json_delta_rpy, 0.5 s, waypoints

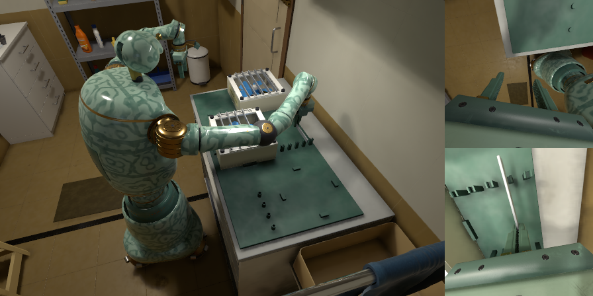R 665 -315 892, 1 0 -100, 92 -38 0, 3. L 429 249 994, 0 0 -100, -69 -72 0, 60. Base. Camera -96 -816 1659, 39 56 -73, 80 -60 -4

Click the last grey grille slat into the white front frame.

{"right": {"position": {"x": -131.7, "y": 52.8, "z": 80.8}, "rotation": {"roll": 1.2, "pitch": -0.4, "yaw": -1.5}, "grip": 0.00}, "left": {"position": {"x": -0.3, "y": -0.1, "z": 0.2}}}
